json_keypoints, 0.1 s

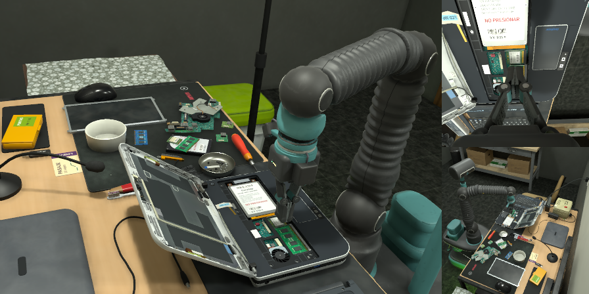R 415 154 58, 0 3 -100, -100 3 0, 0. Camera 805 661 575, -38 -76 -53, -91 40 8
{"arm": {"points": [415.5, 150.0, 178.4, 425.5, 153.3, 58.4, 405.5, 153.8, 58.5]}}

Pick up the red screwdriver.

{"arm": {"points": [406.0, 98.3, 198.6, 436.5, 110.4, 79.4, 376.5, 112.5, 79.4]}}
